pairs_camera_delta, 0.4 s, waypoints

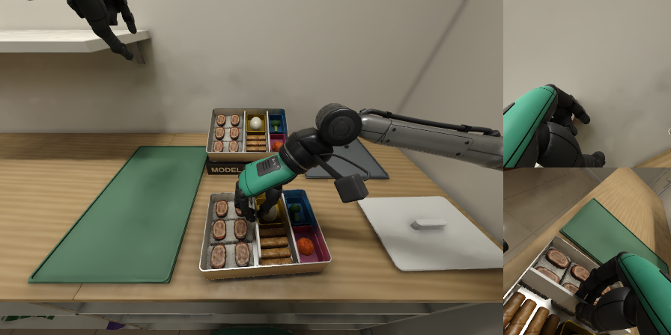R 10 95 351, -4 75 66, -100 2 -8, 0, tips 15 40 125, 23 55 125, 6 55 126, -10 41 58, -21 41 53. L -220 -231 302, -1 20 98, 1 98 -20, 26, tips 15 -19 125, 15 -75 125, 7 -43 74, -10 -41 66, -21 -39 60. Base. Head 0 34. Camera 399, 0 -74 -67

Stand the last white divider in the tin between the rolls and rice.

R: position x=+0 y=+6 z=+4 rotation rx=+0.0 ry=-0.1 rz=+0.3 thumb thumb_x=+1 thumb_y=+8 thumb_z=-3 index index_x=-1 index_y=-5 index_z=-2 middle middle_x=+0 middle_y=-5 middle_z=-2 ring ring_x=+0 ring_y=+0 ring_z=+1 little little_x=+0 little_y=+0 little_z=+0 | L: grip=+1 thumb thumb_x=+0 thumb_y=+0 thumb_z=+0 index index_x=+0 index_y=+0 index_z=+0 middle middle_x=+0 middle_y=+0 middle_z=+0 ring ring_x=+0 ring_y=+0 ring_z=-1 little little_x=+0 little_y=+0 little_z=+0 | base forward=+0 left=+0 turn_left=+0.0 | head pan=+0.1 tilt=-0.1
